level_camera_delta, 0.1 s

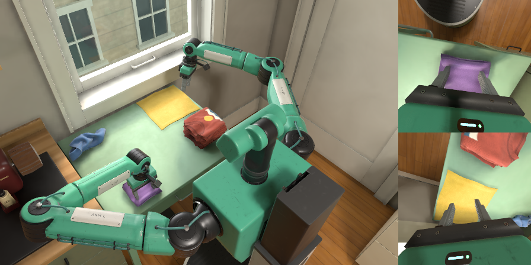R -60 999 1224, -16 98 -14, -32 -19 -93, 49. L -217 1123 695, 0 100 0, -77 0 -64, 70. Base. Camera 1912, 0 74 67, 100 -1 0

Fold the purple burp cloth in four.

R500500500 L498478501500500500501 B500500500
